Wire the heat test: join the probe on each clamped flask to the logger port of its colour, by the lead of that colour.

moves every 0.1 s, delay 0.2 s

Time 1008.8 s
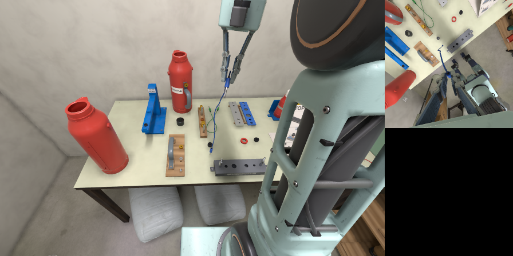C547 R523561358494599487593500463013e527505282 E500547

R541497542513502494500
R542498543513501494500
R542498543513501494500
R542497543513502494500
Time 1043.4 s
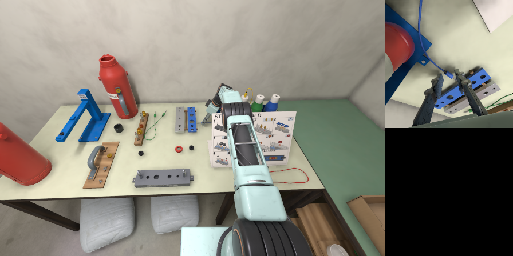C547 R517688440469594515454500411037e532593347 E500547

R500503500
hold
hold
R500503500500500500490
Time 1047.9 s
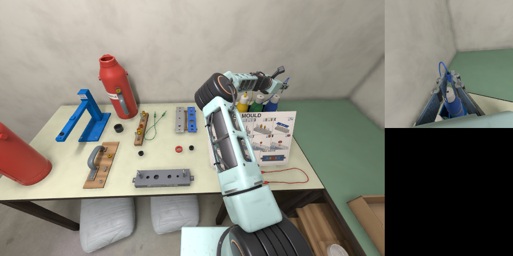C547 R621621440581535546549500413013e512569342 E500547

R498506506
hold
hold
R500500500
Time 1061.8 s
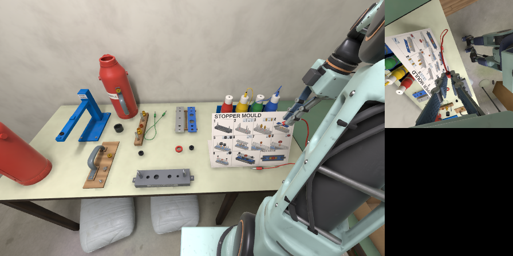C547 R578591348483598502489500401012e540505279 E500547

R471446507498499493500
R466447507499498493500
R464452505500498495500
R464463502499497498500
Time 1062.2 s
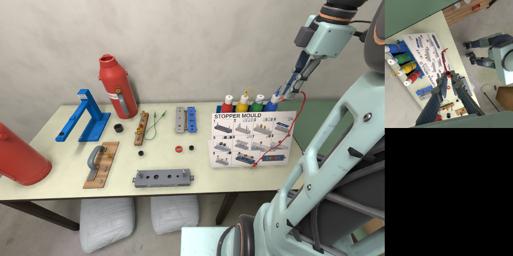C547 R567567351495600500490500401012e535503272 E500547

R463476501499495501500
R463489500500495503500
R460496499500495503500
R455498499500494504500
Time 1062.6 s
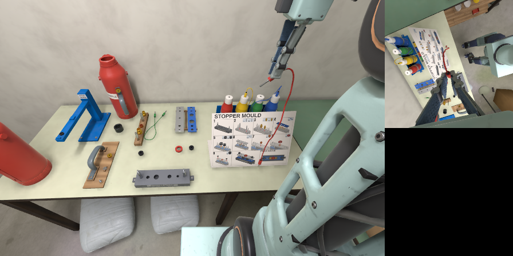C547 R551553352498600500495500400012e532503269 E500547

R451499501500493502500
R450499504500493500500
R452499510500492497500
R455499516500491494500
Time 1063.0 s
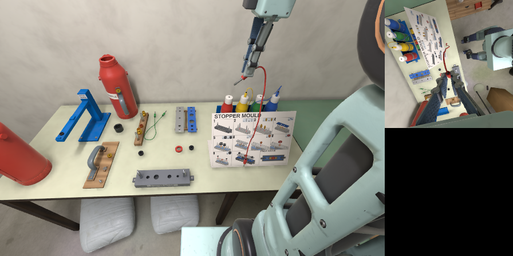C547 R531552352496600500504500400012e530502267 E500547

R458499520501491492500
R458500521502491491500
R459500523503490490500
R462500525503490489500
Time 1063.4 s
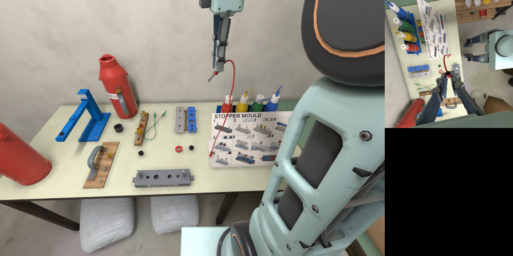C547 R511551359506600500517499402012e526504275 E500547

R468501530504489488500
R478501537505488487500
R488501542505487487500
R496502545506487488500
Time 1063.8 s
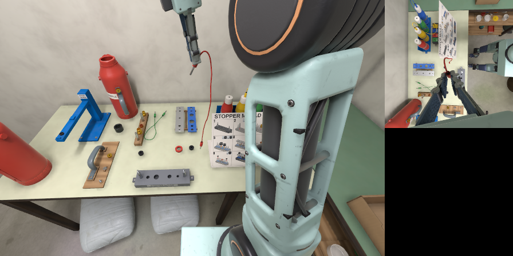C547 R497551369521598506531499405012e518508289 E500547

R500504546507487488500
R501507547508487488500
R503510546507487489500
R505512543507487491500
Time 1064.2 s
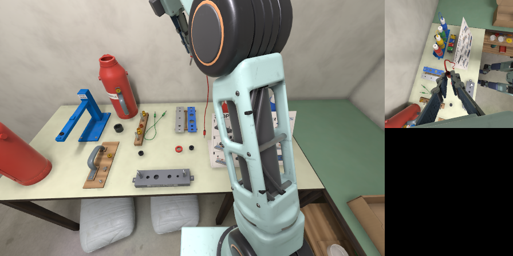C547 R494552391538590521550499414012e508517302 E500547

R509512538506488494500
R513512531504490497500
R515511527502492498500
R515508524502493499500
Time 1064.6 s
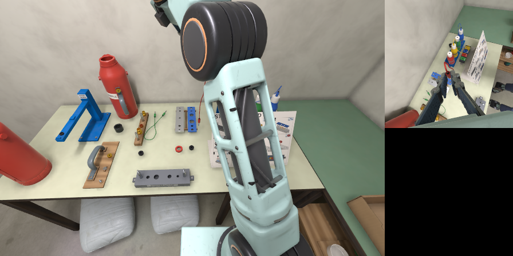C547 R496558408543583535565499424012e505522308 E500547

R514505522502494499500
R514502521501494499500
R512501518501494500500
R508500513501496500500
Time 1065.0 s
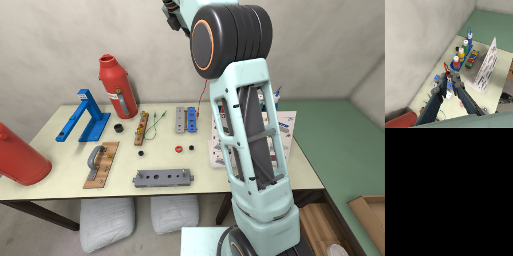C547 R503561419541581541572499431012e508523311 E500547

R504499506
hold
hold
R500499500500499500500
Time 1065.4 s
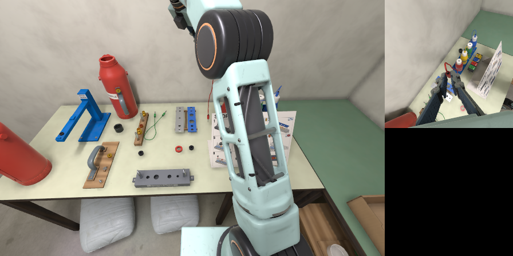C547 R506561424539581544575499434012e510525314 E500547

R500499500
R500500500500500500500
hold
hold
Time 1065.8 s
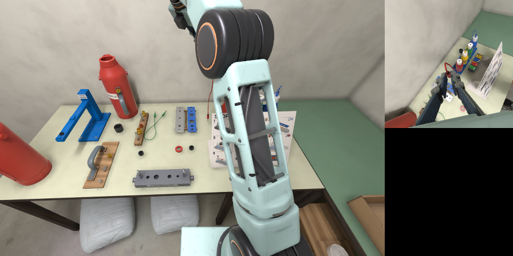C547 R506561424539581544576499435012e510525314 E500547

hold
hold
hold
hold
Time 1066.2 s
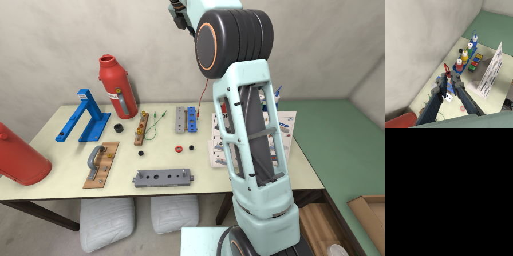C547 R506561424539581544576499435012e510525314 E500547

hold
hold
hold
hold
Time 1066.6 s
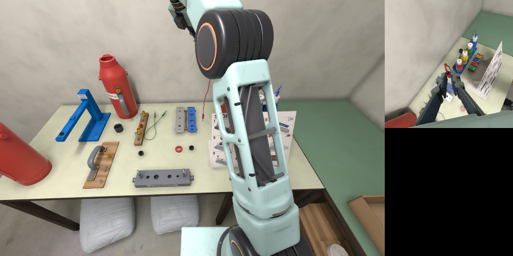C547 R506561424539581544576499435012e510525314 E500547

hold
hold
hold
hold
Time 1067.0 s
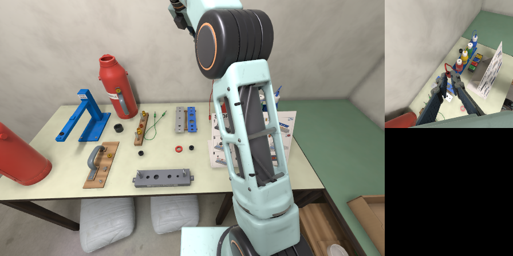C547 R506561424539581544576499435012e510525314 E500547

hold
hold
hold
hold
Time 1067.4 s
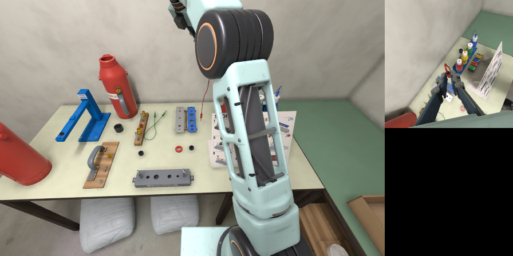C547 R506561424539581544576499435012e510525314 E500547

hold
hold
hold
hold
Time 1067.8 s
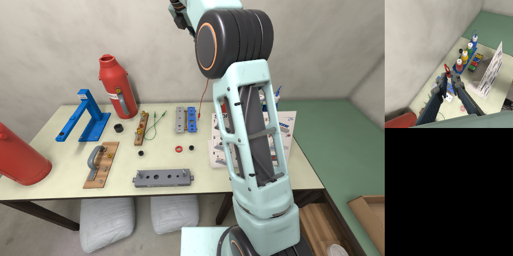C547 R506561424539581544576499435012e510525314 E500547

hold
hold
hold
hold
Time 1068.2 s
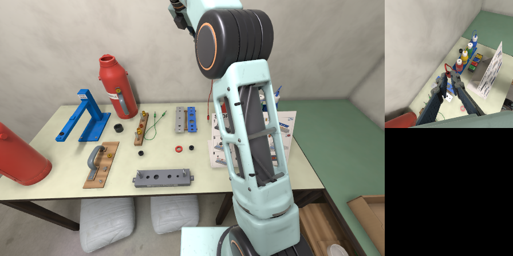C547 R506561424539581544576499435012e510525314 E500547

hold
hold
hold
hold
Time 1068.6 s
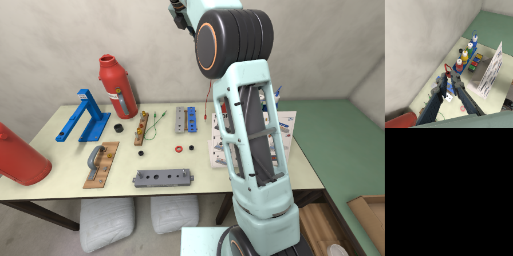C547 R506561424539581544576499435012e510525314 E500547

hold
hold
hold
hold
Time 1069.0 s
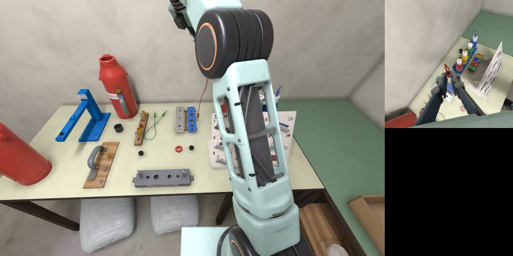C547 R506561424539581544576499435012e510525314 E500547

hold
hold
hold
hold
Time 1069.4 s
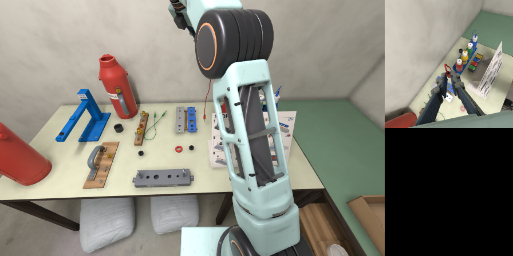C547 R506561424539581544576499435012e510525314 E500547

hold
hold
hold
hold
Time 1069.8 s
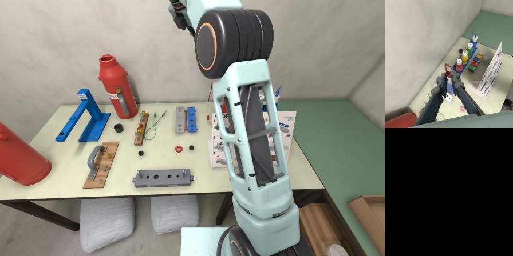C547 R506561424539581544576499435012e510525314 E500547

hold
hold
hold
hold
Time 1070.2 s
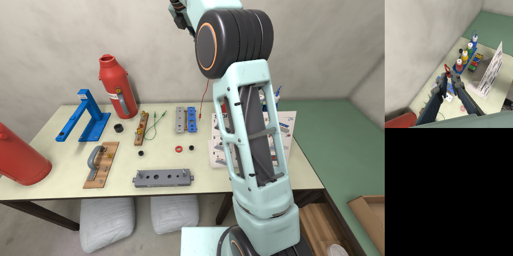C547 R506561424539581544576499435012e510525314 E500547

hold
hold
hold
hold
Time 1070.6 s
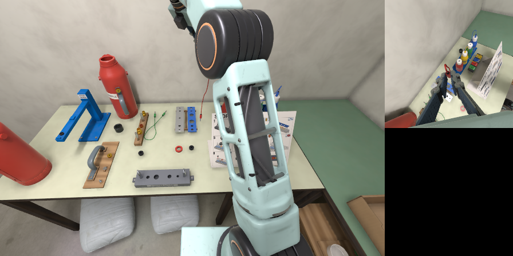C547 R506561424539581544576499435012e510525314 E500547

hold
hold
hold
hold
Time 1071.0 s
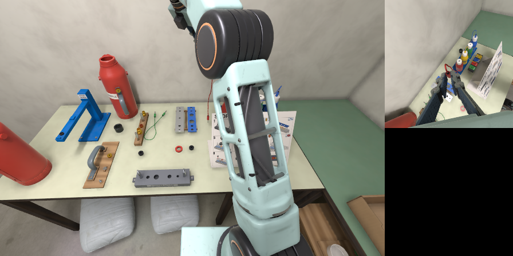C547 R506561424539581544576499435012e510525314 E500547

hold
hold
hold
hold
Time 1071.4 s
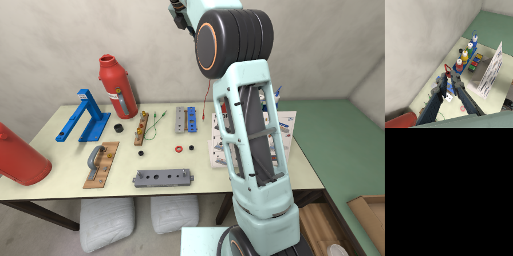C547 R506561424539581544576499435012e510525314 E500547

hold
hold
hold
hold
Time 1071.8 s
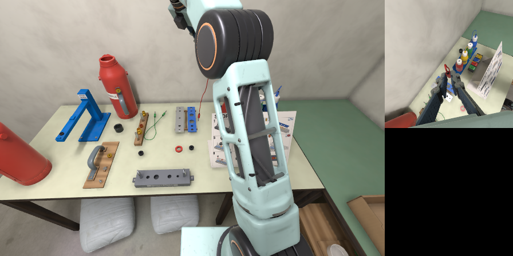C547 R506561424539581544576499435012e510525314 E500547

hold
hold
hold
hold
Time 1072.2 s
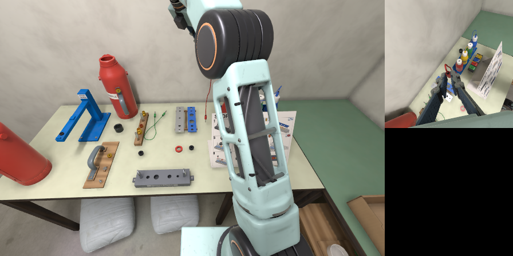C547 R506561424539581544576499435012e510525314 E500547

hold
hold
hold
hold
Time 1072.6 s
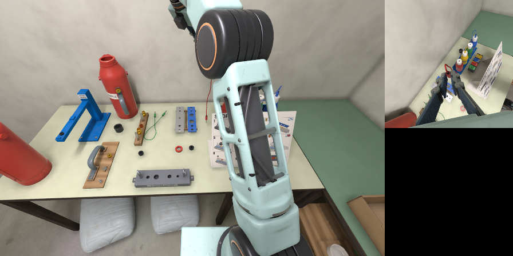C547 R506561424539581544576499435012e510525314 E500547

hold
hold
hold
hold
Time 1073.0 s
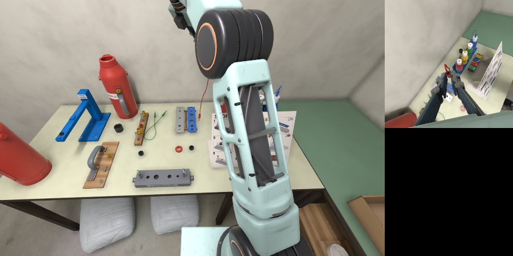C547 R506561424539581544576499435012e510525314 E500547

hold
hold
hold
hold
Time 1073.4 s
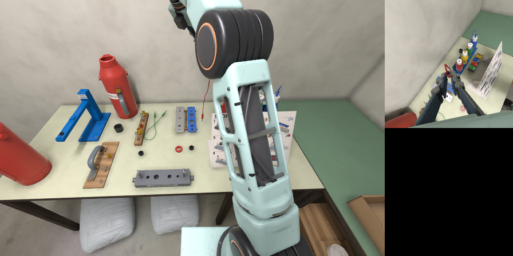C547 R506561424539581544576499435012e510525314 E500547

hold
hold
hold
hold
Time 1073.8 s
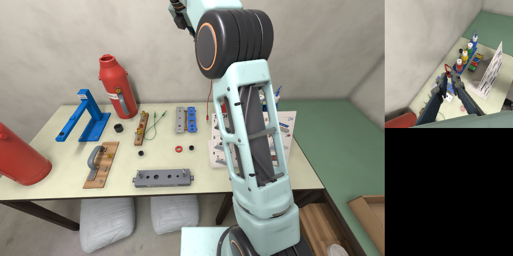C547 R506561424539581544576499435012e510525314 E500547

hold
hold
hold
hold
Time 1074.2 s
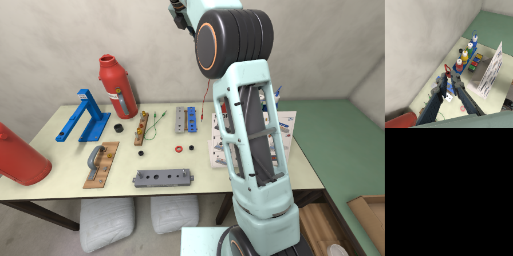C547 R506561424539581544576499435012e510525314 E500547

hold
hold
hold
hold
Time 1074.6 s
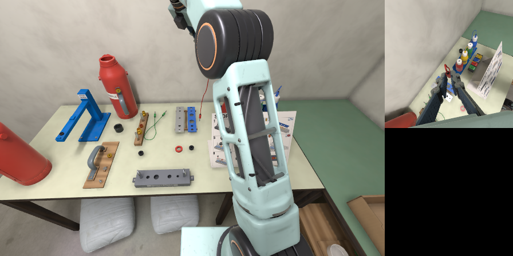C547 R506561424539581544576499435012e510525314 E500547

hold
hold
hold
hold
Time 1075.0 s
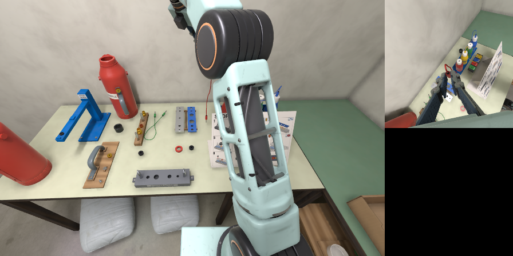C547 R506561424539581544576499435012e510525314 E500547

hold
hold
hold
hold
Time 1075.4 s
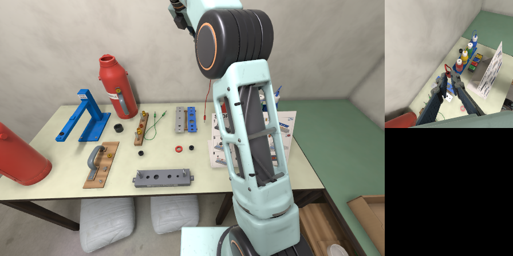C547 R506561424539581544576499435012e510525314 E500547

hold
hold
hold
hold
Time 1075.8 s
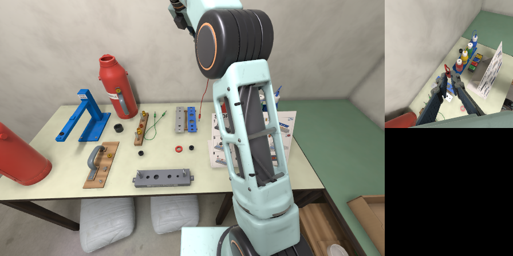C547 R506561424539581544576499435012e510525314 E500547

hold
hold
hold
hold
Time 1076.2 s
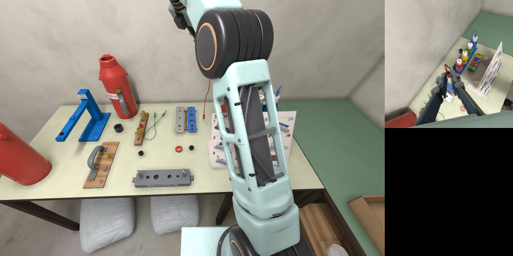C547 R506561424539581544576499435012e510525314 E500547

hold
hold
hold
hold
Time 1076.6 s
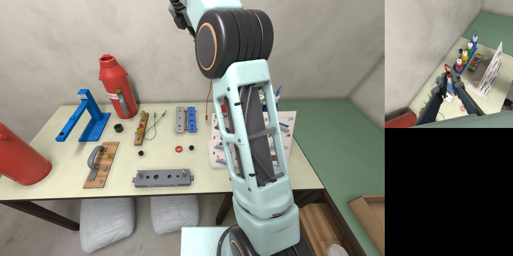C547 R506561424539581544576499435012e510525314 E500547

hold
hold
hold
hold
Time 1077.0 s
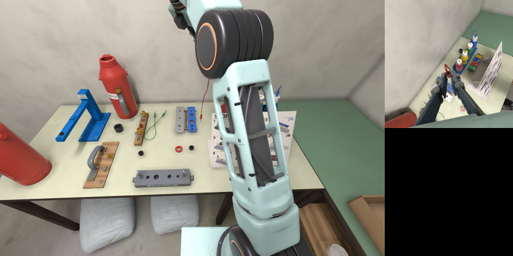C547 R506561424539581544576499435012e510525314 E500547

hold
hold
hold
hold
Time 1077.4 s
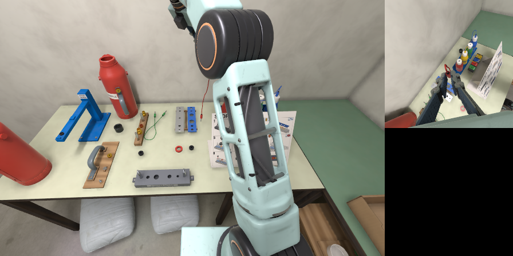C547 R506561424539581544576499435012e510525314 E500547

hold
hold
hold
hold
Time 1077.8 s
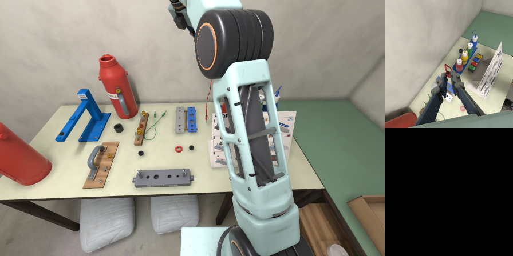C547 R506561424539581544576499435012e510525314 E500547

hold
hold
hold
hold
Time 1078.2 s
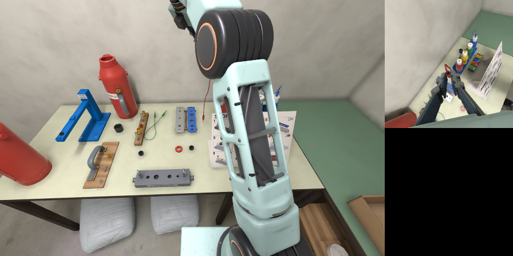C547 R506561424539581544576499435012e510525314 E500547

hold
hold
hold
hold
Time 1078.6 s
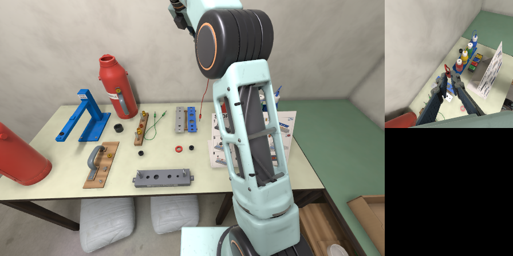C547 R506561424539581544576499435012e510525314 E500547

hold
hold
hold
hold
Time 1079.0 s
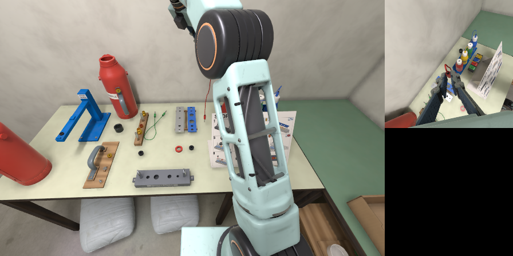C547 R506561424539581544576499435012e510525314 E500547

hold
hold
hold
hold
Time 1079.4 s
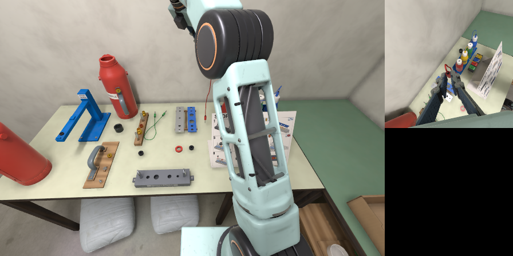C547 R506561424539581544576499435012e510525314 E500547

hold
hold
hold
hold
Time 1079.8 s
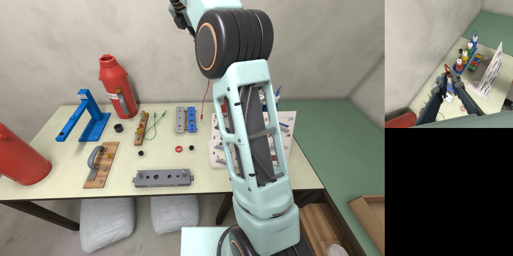C547 R506561424539581544576499435012e510525314 E500547

hold
hold
hold
hold
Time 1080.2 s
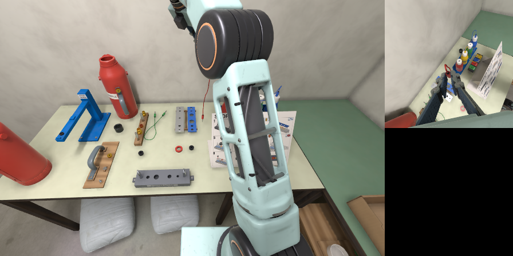C547 R506561424539581544576499435012e510525314 E500547

hold
hold
hold
R501503499
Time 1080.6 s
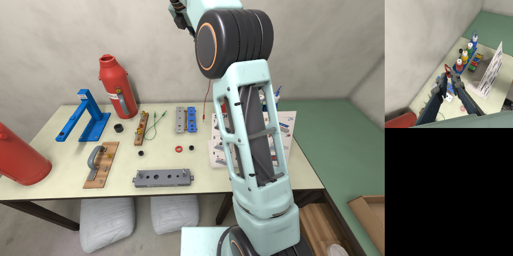C547 R506561424539581544576499435012e510525314 E500547

R501508499
R501514498
R501520497
R502525496e507493494
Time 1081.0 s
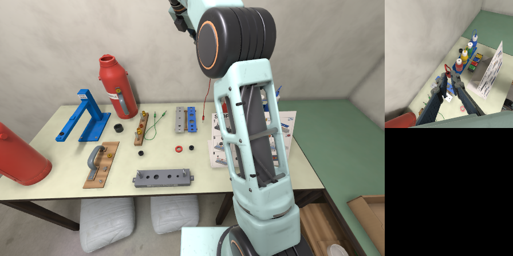C547 R506564423539581544576499435012e510524313 E500547

R503529495500501500500
R506533491500503500500
R509537487500505500500
R515539483500507500500
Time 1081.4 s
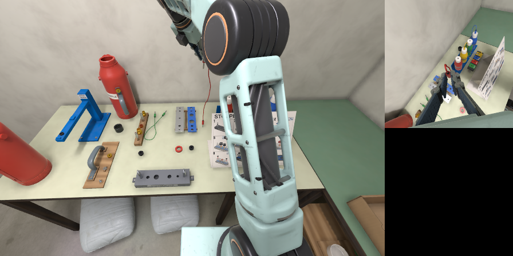C547 R507575421540581544575499434012e513521310 E500547

R521543480500510500500
R526545482501513500500
R529547487501515499500
R533549493500517499500
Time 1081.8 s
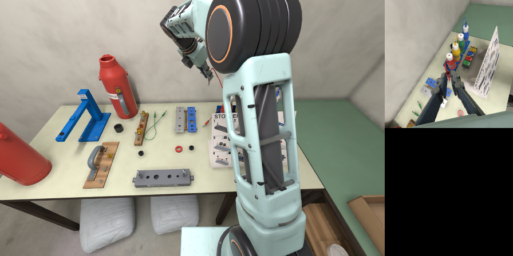C547 R515594414545580539566500425012e513519307 E500547

R537549498500519499500
R540547502501519499500
R542546504501518498500e504527530
R543545505501517499500
